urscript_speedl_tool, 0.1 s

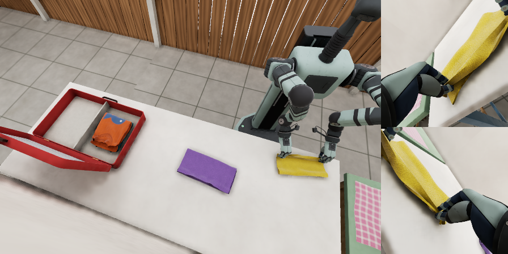R 514 1053 402, 2 97 -25, 2 -25 -97, 2, tips 12 29 106, 17 44 106, 1 44 107, -11 39 103. L 713 1052 376, -6 97 -25, 21 26 94, 2, tips 13 -30 105, 14 -46 106, 4 -44 106, -10 -39 103. Base. Camera 1082, 0 87 48, 100 0 0

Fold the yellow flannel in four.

speedl(in_tool([0.000, 0.010, -0.035, 0.00, 0.00, 0.00]), a=5) # right
rq_move(255) # right
set_thumb([0.000, 0.000, 0.000]) # right
set_index([0.000, 0.000, 0.000]) # right
set_middle([0.000, 0.000, 0.000]) # right
set_ring([0.000, 0.000, 0.000]) # right
speedl(in_tool([0.000, -0.008, -0.038, 0.00, 0.00, 0.00]), a=5) # left
rq_move(255) # left
set_thumb([0.000, 0.000, 0.000]) # left
set_index([0.000, 0.000, 0.000]) # left
set_middle([0.000, 0.000, 0.000]) # left
set_ring([0.000, 0.000, 0.000]) # left
set_base([0.000, 0.000, 0.00])
